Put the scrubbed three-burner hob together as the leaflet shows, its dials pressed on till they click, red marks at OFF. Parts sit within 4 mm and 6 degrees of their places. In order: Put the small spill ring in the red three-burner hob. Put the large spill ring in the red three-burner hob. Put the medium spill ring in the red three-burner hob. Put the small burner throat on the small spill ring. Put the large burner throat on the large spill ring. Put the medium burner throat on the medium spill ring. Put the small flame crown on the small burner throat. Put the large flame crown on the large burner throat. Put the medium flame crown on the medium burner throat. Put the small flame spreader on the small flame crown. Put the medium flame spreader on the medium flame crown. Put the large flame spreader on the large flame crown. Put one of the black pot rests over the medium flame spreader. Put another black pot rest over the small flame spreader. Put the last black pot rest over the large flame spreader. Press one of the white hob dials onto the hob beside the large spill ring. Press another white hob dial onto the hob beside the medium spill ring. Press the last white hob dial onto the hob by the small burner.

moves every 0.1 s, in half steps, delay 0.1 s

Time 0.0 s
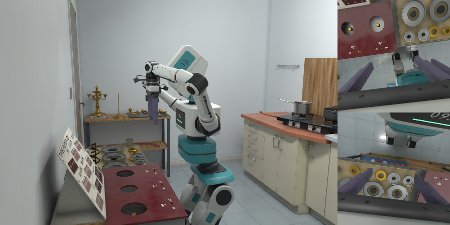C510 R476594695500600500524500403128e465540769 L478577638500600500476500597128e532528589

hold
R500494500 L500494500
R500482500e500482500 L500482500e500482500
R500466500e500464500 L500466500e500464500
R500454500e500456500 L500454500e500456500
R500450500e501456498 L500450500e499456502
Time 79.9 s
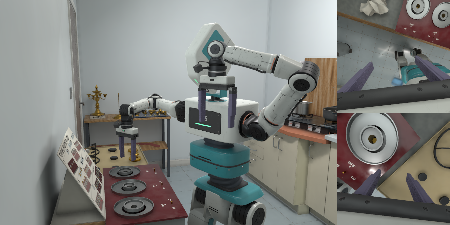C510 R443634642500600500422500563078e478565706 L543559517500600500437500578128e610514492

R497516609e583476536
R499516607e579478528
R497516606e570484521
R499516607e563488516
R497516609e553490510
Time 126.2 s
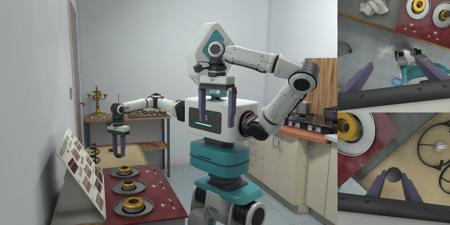C510 R430633651500600500418500557047e480564707 L543559517500600500437501578128e610514492

R531480400500496500500
R534484400498496499500
R534490400498496499500
R533494402498496499500
R527496415
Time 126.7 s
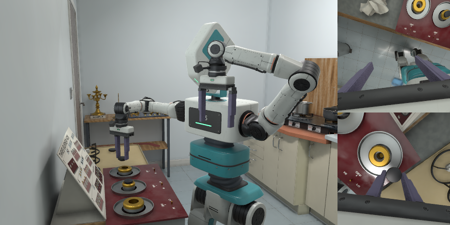C510 R439628623500600500416500554047e463569693 L543559517500600499437501578128e610514492

R520498437500498500500
R510500467
R503500490
hold
hold
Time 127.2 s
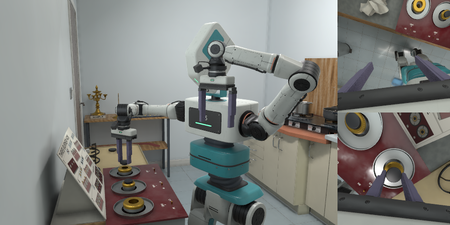C510 R443628609500600500415500552047e455572682 L543559517500600499437501578128e610514492

R500516503
R500530503
R500530503
R500522500
R500512500
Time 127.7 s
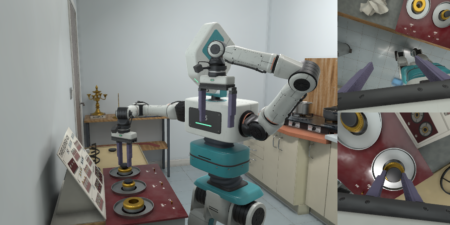C510 R443633609500600500415500552047e455573683 L543559517500600500437501578128e610514492

hold
R500500500
hold
R500500500500500500519
hold
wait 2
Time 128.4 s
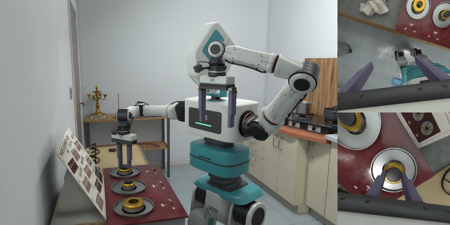C510 R443634609500600500415500552059e456573683 L543559517500600500437501578128e610514492

hold
hold
R500496500500500500511
R500480500
R500462503
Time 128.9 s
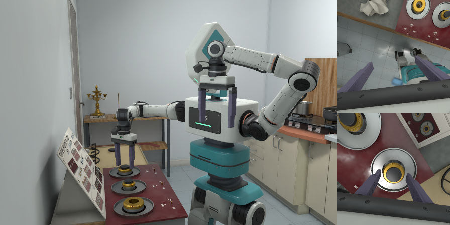C510 R443633609500600500415500552077e456573683 L543559517500600500437501578128e610514492

R505458519500504500500
R510462543500512500500
R515474569500520500500
R519486587500524500500
R523496595501526498500
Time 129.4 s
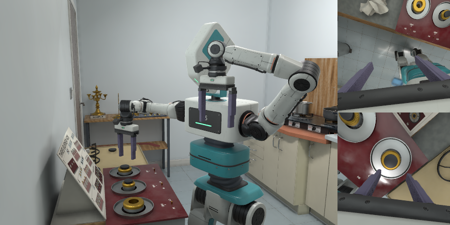C510 R446624621499600500421500561077e461569691 L543559517500600500437501578128e610514492

R521502594501526498500e588480575
R518504579500522500500e582486558
R513502558500516500500
R507500530501508498500
R501500508
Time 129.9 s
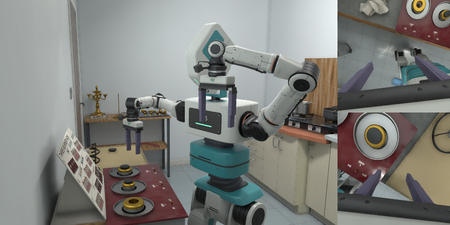C510 R451624642500600499435500576077e484564709 L543559518500600500437501578128e610514493

hold
hold
hold
B500500505
B500500513
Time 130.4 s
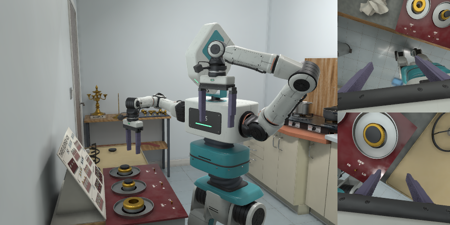C510 R450624641500600500434500576077e483564709 L544559517500600500437501577128e610514493

B500500521
B500500530
B500500538
R500500497 B500500546
L503500500 B500500553
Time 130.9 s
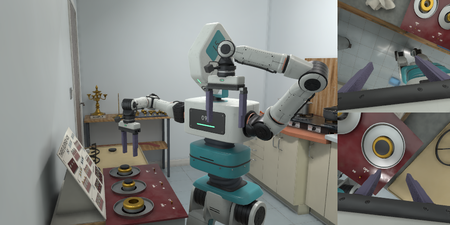C510 R447624629500600500427500568077e474564701 L552559515500600500429501570128e620514497

B500500560
B500500565
B500500570
B500500574
B500500578
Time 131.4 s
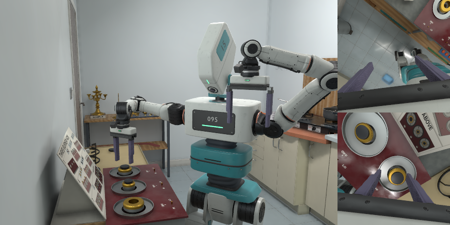C510 R444624598500600500412500548077e453564676 L574559514500600500414500551128e643515512

B500500580
B500500581
B500500580
B500500580
B500500578
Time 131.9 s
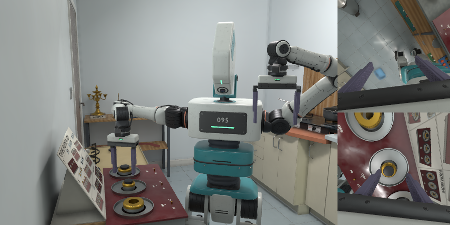C510 R451624561500600500402500520077e436564638 L600559520500600500403500522128e666515539

B500500576
B500500572
B500500567
B500500561
B500500555
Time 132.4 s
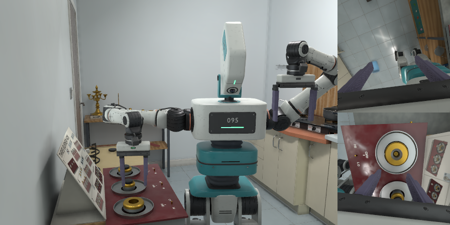C510 R466624530500600500400500492077e431564599 L621559532500600500400500495128e680515569

B500500549
B500500541
B500500533
L498500499 B500500525
R499500502 B500500516
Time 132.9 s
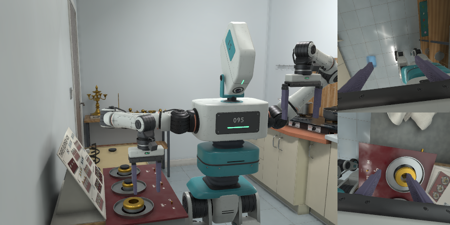C510 R480624514500600500403500475077e434564573 L632559542500600500402500478128e684515591

B500500507
B494500501
B482500500
B467500500
R498498506 B454500500
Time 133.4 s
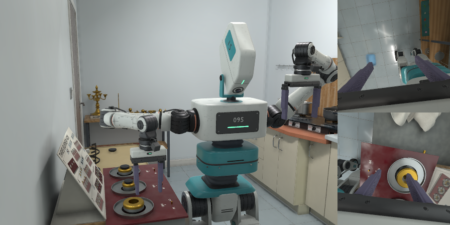C510 R480625517500600500403500474077e434564575 L632559547500600501403501477128e683514595

B446500500
B442500500
B444500500
B449500500
B459500501
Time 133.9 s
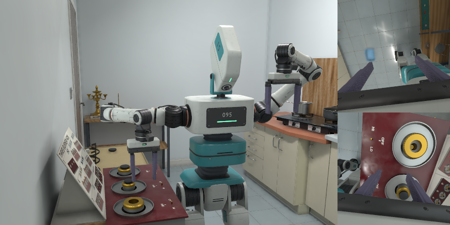C510 R473624547500600500403500474077e427564603 L625558577501600500403501477128e677514623

B472500501
B487500500
B497500495
B501500486
B501500474
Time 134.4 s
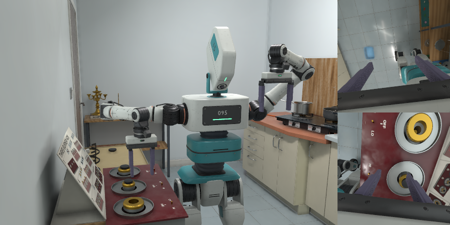C510 R470624558500600500403500475077e424564617 L622559586501600500403500478128e674514636

L497500500 B500500462
R498500503 B500500451
B500500441
B499500434
B499500429
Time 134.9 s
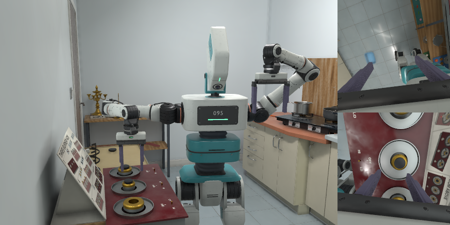C510 R454624578500600500400500495077e421564645 L609559574501600500400501498128e669514611

R499500502 L499498502 B500500426
B500500424
B500500425
L500500500 B500500428
B500500434
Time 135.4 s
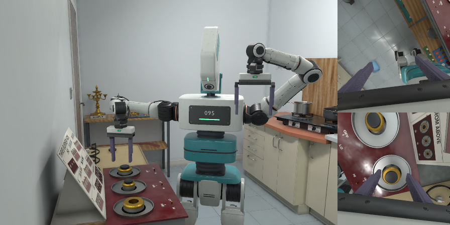C510 R439625610500600500403500523077e427564684 L586559563501600500404501526128e655514581

B500500441
B500500449
B500500459
B500500471
R500500497 B500500484
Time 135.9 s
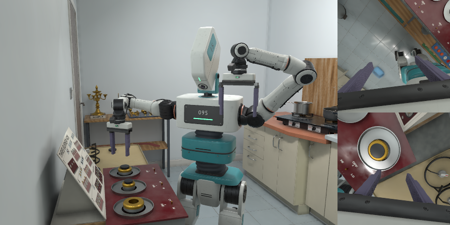C510 R434625632500600500409500540077e436564707 L571559559501600500410501543128e642514565

R501500496 L503500500
hold
hold
hold
hold
R490504523500508500500
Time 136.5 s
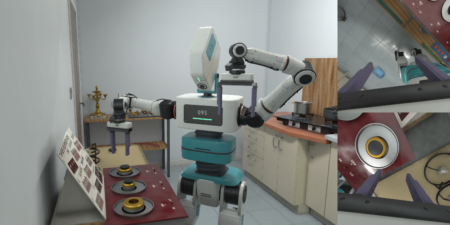C510 R434625632500600500409500541077e436564707 L571559559500600500410501544128e642514564

R480510550500518500500
R469514574500526500500
R462518589500530500500
R460518595500534500500e575486560
R461518596500534500500e572492550
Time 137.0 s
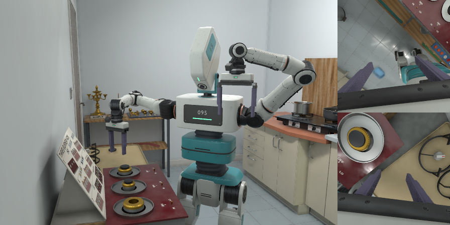C510 R428628647500600500418500557077e448560720 L571559559500600500410500544128e642514564

R460518595500534500500e565492540
R460518595502534501500e557492531
R461518596502534501500e552494524
R461518596502532501500e544500521
R460518598502532501500
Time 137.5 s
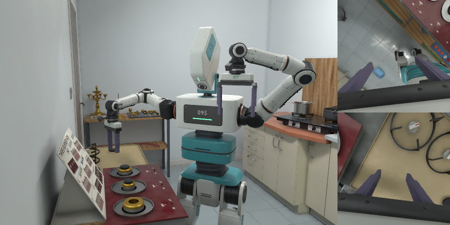C510 R416633676500600499443501582077e468558732 L571559559500600500410500544128e642514564

R460518595500534500500
R463520598500534500500
R463518598502534501500e520506507
R466518597502534501500e509514504
R469518597502534501500
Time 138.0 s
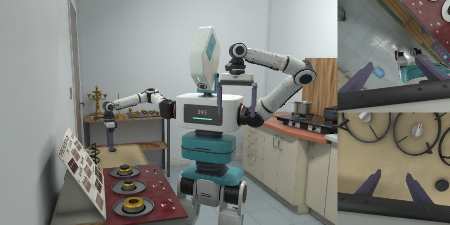C510 R405638703500600499472501596077e473560734 L571559559500600500410500544128e642515564

R473518601502534501500
R477518603502534501500
R482518602502534501500e502514501
R491518601502532501500e499520502
R497518603503532500500
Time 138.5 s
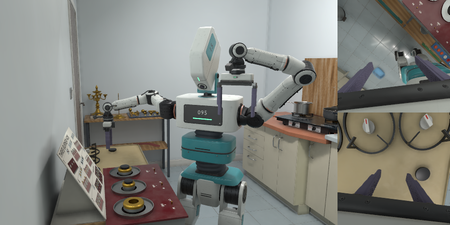C510 R400643728500600499501501600077e473562734 L571559559500600500410500544128e642514564

R499518600503532500500
R500516583502526501500
R503512562502518501500
R502504534502510501500
hold
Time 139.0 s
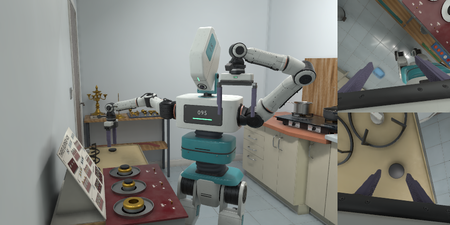C510 R400647752500600499527501596077e471566733 L571558559500600500410500544128e642515564

R498500499
hold
hold
hold
R500520500
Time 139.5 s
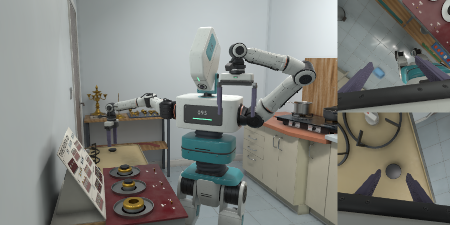C510 R400648754500600499528501596077e471566733 L571559559500600500410501544128e642515564

R501538498
R498542499
R498532499e497522498 Le501500498
R500518500
hold
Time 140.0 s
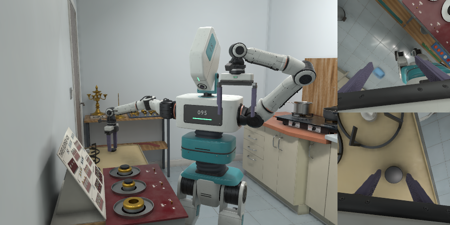C510 R400656753500600499528501596077e470571733 L571558559500600500410501544128e642514564

hold
R500498500500500500473
hold
hold
hold
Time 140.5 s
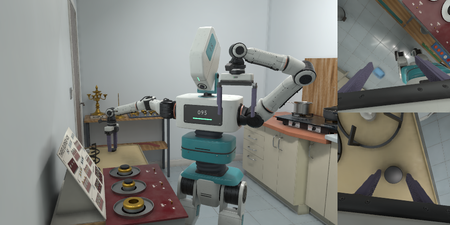C510 R400656753500600499528501596069e470571733 L571559559500600500410501544128e642514564

hold
hold
R500498500
R500484500
R500468500
R500460500
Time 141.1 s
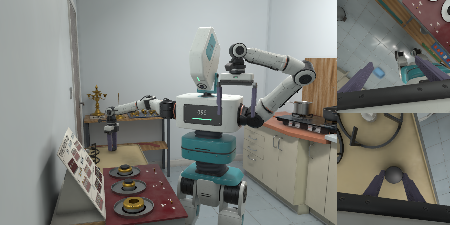C510 R400653754500600500528500596055e470569733 L571559559501600500410501544128e642514564

R501462498
R498476499
hold
hold
hold
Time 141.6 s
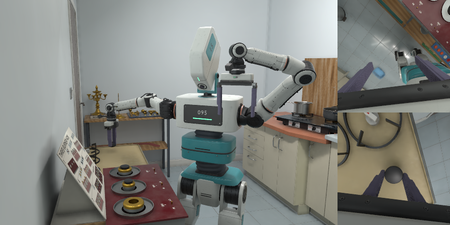C510 R399647753500600499528501596055e471566733 L571559559501600500410501544128e642514564

R501494473
R499490442
R497486415e510484503
R497484399500500500500e509488502
R501482390e503484500
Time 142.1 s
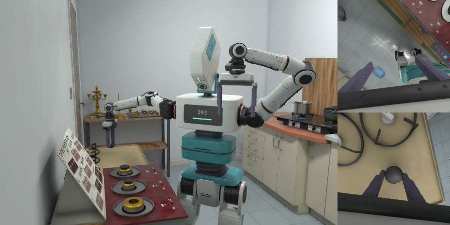C510 R399645739500600500528500596055e473563734 L571559559501600500410501544128e642515564

R507482389e497482498
R513482391e497486498
R517482392e495484496
R524482393e489488494
R527482392e485494493
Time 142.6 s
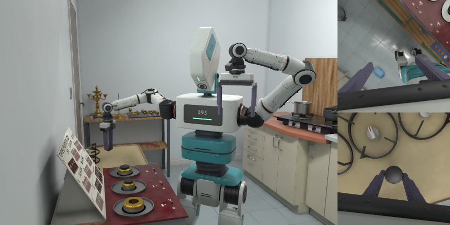C510 R402640709499600501528500596055e473559733 L571559559501600500410501544128e642514564

R529482393
R530484395
R533484394
R535482396e462498481
R535482396e454506478
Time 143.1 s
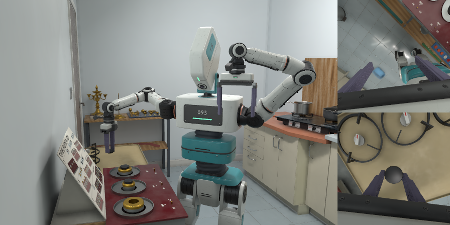C510 R412635677499600501528500596055e464556729 L571559559501600500410501544128e641515564

R535482396e446508471
R533482394e438508463
R533484397e434512457
R533484397e432514451
R535482396e428522440
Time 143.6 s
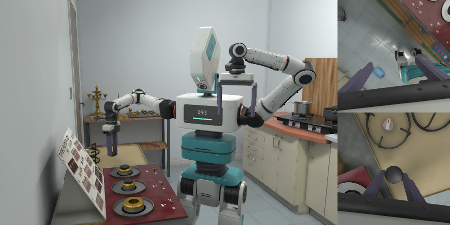C510 R421630648499600500528500596055e447559719 L571558559500600500410501544128e642514564

R536482397
R535484396
R535488396
R535488396
R536490394
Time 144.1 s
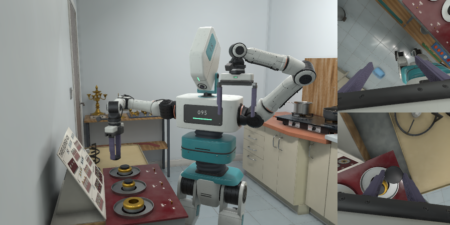C510 R430626623500600500528500596055e431565700 L571559559500600500410501544128e642514564

R536494394
R536496394
R536498394
R536500394
R535500396e502512386
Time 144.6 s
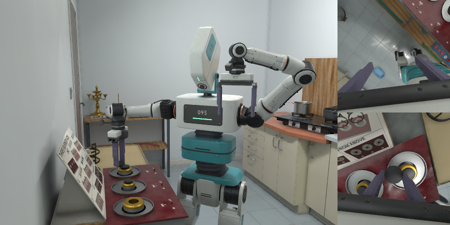C510 R440625593500600501528499596055e421574667 L571559559501600500410501544128e642514564

R535500396e510504392
R536498394
R536500394
R535502396
R535502396
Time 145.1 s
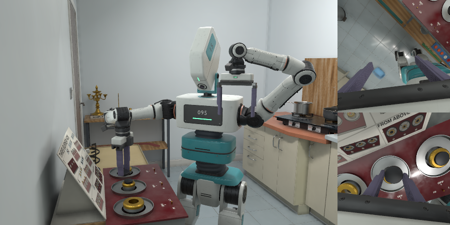C510 R450625565500600501528499596055e425576636 L571559559501600500410501544128e642514564

R536502394
R534504393
R533506394
R533508394
R532508396
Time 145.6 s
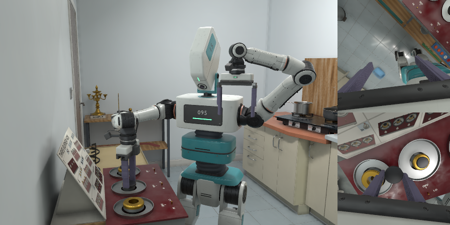C510 R460627536500600501528499596055e440574609 L571559559501600500410501544128e642514564

R527506412
R519504432
R508502460
hold
hold
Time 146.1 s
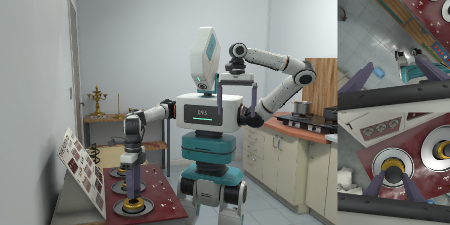C510 R466628518500600501528500596055e461570592 L571559559501600500410501544128e642514564

hold
hold
R500500500
R500508500
R500524500
R500530500
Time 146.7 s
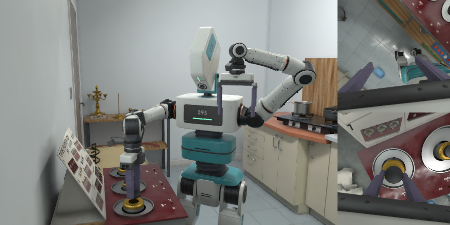C510 R465629518500600500528500596055e461570593 L571559559500600500410501544128e642515564

R497526500
R499518502
hold
R500502500
hold
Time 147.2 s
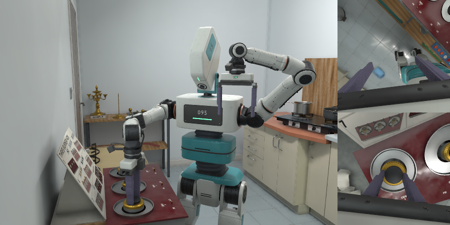C510 R465634518500600500528500596055e460573593 L571558559500600500410501544128e642514564

hold
R500502500500500500519
hold
hold
hold
hold
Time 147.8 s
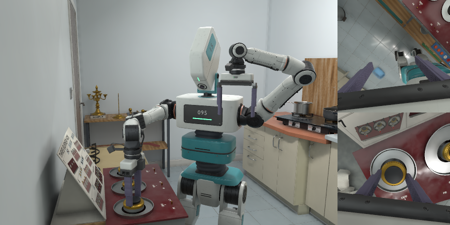C510 R465634518500600500528500596074e460573593 L571559559500600500410501544128e642515564

hold
R500488500500500500460
R500468500500500500460
R495454514500500500460
R486456537500502500500
R476468565501504498460
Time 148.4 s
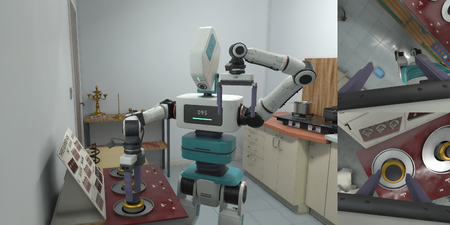C510 R464627520499600500528501596053e455570596 L571559559500600500410500544128e642515564

R466484587501504498500
R462496599501504498500
R462502602501504498500
R462504602503504500500e432496589
R464506603504504498500e441490591
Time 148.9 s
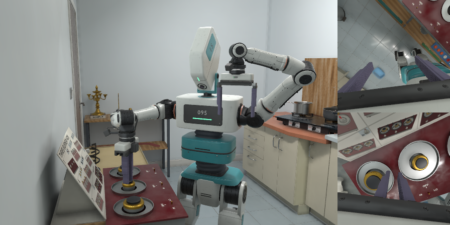C510 R455624545499600499532501595024e433573618 L571559559500600500410500544128e642515564

R464504603502504497500
R462504602501504498500
R459504602503504500500
R461506604504504498500
R462506602501504498500
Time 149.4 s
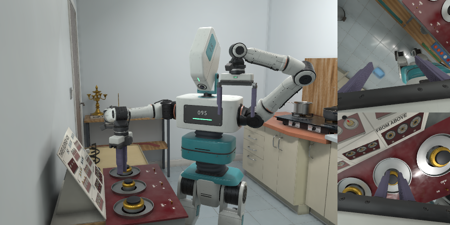C510 R444625572499600499535501593024e422573646 L571558559500600500410500544128e642515564

R461506601501506498500
R461504601
R461504601503504500500
R457504598503504500500
R457506598503504500500
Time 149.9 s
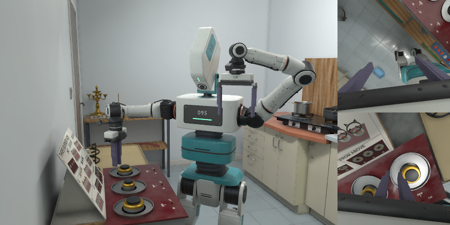C510 R435626597500600499539501592024e421572671 L571559559500600500410500544128e642515564

R457506598501504498500
R453506598500504500500
R451508596502504501500
R450512595503504500500
R447514593501504498500
